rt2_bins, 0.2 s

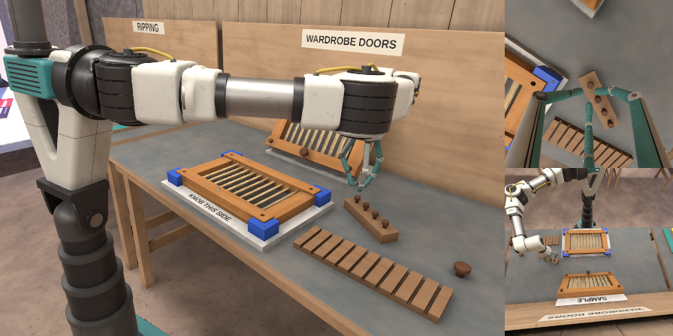R 550 -499 95, 0 0 -100, -14 -99 0, 28, tips 0 -20 200, 18 10 200, -17 10 200. Base. Camera -345 -696 549, 77 48 -42, 53 -85 0

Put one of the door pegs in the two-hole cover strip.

0 132 128 122 127 128 140 214 128 128 128 128 128 128 128 128 128 128 128 128
